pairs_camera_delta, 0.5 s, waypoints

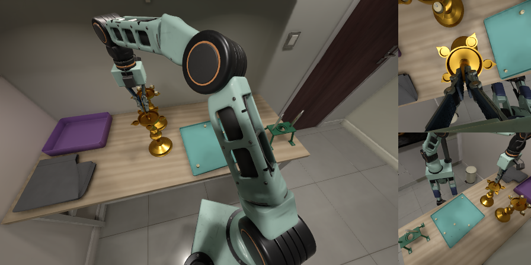R -245 -114 593, 1 62 78, 98 -16 12, 5. Base. Camera 1503, 0 -62 -78

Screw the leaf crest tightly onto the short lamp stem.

position x=+0 y=+8 z=+10 rotation rx=+0.2 ry=+0.1 rz=+0.2 grip=-5
